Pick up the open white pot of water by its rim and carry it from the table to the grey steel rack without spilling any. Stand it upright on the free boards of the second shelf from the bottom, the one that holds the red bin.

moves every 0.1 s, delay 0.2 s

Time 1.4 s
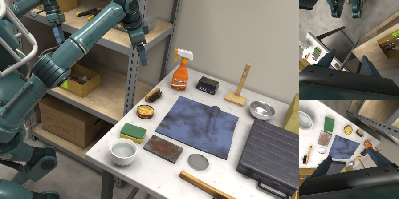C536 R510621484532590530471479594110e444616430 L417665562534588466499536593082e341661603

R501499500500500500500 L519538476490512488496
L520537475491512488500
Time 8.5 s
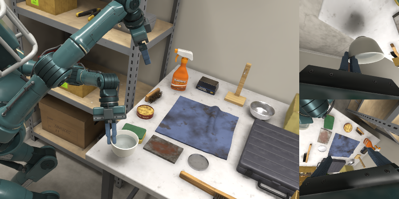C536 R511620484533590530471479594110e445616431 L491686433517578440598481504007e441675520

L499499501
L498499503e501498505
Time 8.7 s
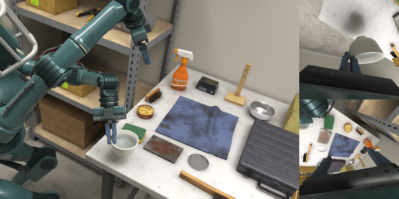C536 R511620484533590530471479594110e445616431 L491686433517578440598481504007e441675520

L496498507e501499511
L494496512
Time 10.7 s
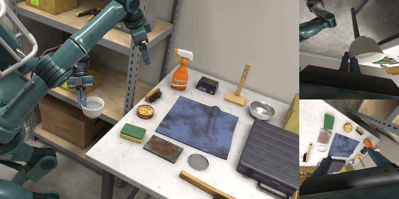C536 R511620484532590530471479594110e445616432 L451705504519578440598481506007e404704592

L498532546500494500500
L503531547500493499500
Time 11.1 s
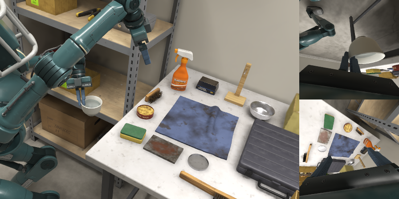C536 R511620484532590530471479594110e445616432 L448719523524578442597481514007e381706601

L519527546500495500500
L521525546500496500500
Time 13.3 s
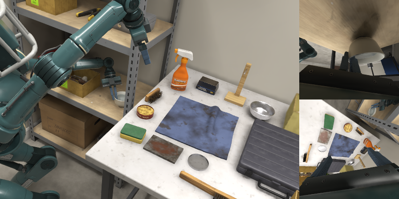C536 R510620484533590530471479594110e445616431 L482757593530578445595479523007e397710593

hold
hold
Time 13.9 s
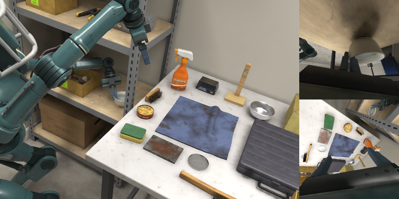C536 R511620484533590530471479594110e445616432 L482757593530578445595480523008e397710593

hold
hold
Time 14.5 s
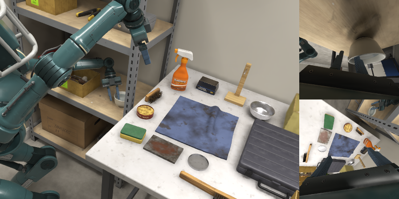C536 R511620484533590530471479594110e445616432 L482757592529579445595481523034e398710593

L496489506
L493482509499500500540
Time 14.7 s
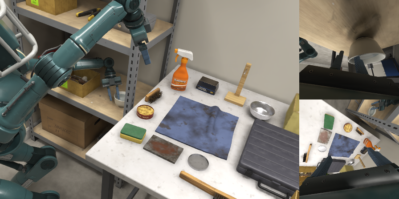C536 R511620484533590530471479594110e445616432 L482757593529579445595481523034e397710593

L486474510499500500540e486489512
L479468509500500500540
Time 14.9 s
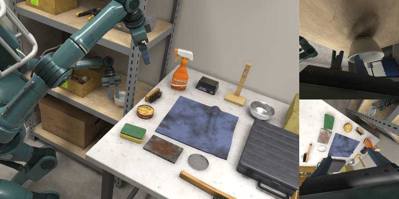C536 R511620484533590530471479594110e445616432 L481755594529579445595481523034e397709593

L472468502500500500540
L467473493500500500540
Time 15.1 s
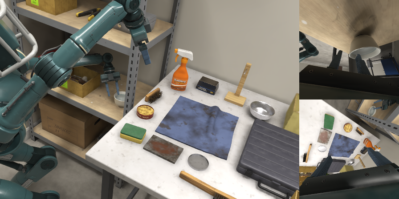C536 R511620484532590530471479594110e445616431 L479750596529578445595481523047e394707596

L464480484500500500540
L465486478500500500536
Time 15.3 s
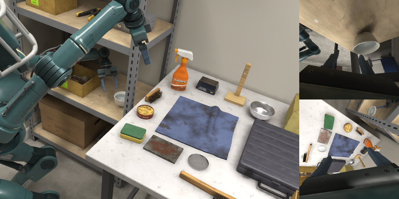C536 R511620484532590530471479594110e445616431 L471741596529578445595481523070e383704601

L471492478
L479496481
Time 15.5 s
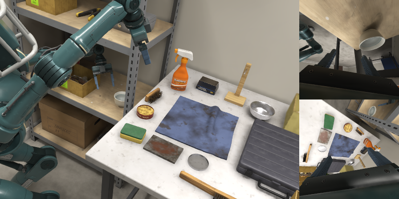C536 R511620484532590530471479594110e445616431 L466738594529579446595481523083e378704602

L487499488
L493500494
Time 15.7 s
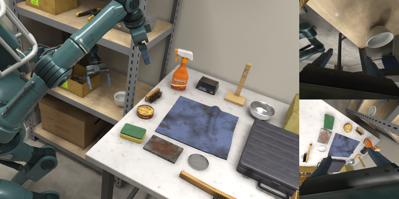C536 R511620484532590530471479594110e445616431 L459736589529579446595481523101e370702604

hold
hold
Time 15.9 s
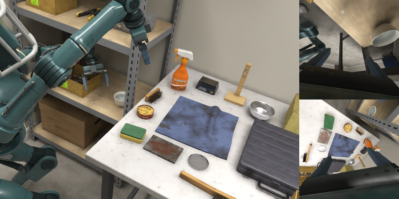C536 R511620484532590530471479594110e445616431 L456736586529579446595481523110e366701604

hold
hold
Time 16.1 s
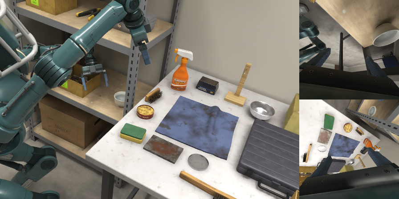C536 R511620484532590530471479594110e445616431 L456736585529579446595481523110e366701605

hold
hold
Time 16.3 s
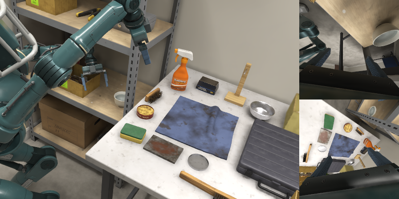C536 R511620484533590530471479594110e445616431 L456736585529579445595481523110e366701605

hold
hold
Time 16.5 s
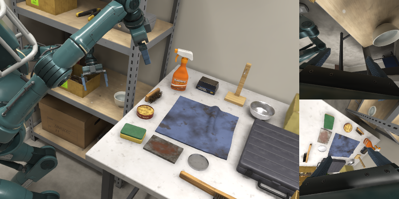C536 R511620484533590530471479594110e445616431 L456736585529579445595481523110e366701605

hold
hold
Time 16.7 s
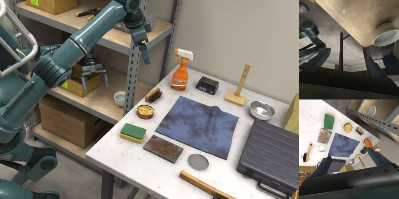C536 R511620484533590530471479594110e445616431 L456736585529579445595481523110e366701605

hold
hold
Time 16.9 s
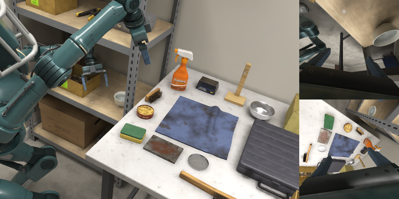C536 R511620484533590530471479594110e445616431 L456736585529579445595481523110e366701605

hold
hold
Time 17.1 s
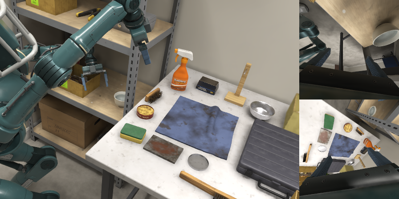C536 R511620484533590530471479594110e445616431 L456736585529579445595481523110e366701605

hold
hold
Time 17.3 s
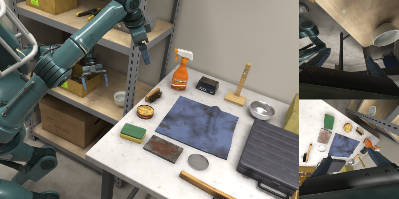C536 R511620484533590530471479594110e445616431 L456736585529579445595481523110e366701605

done
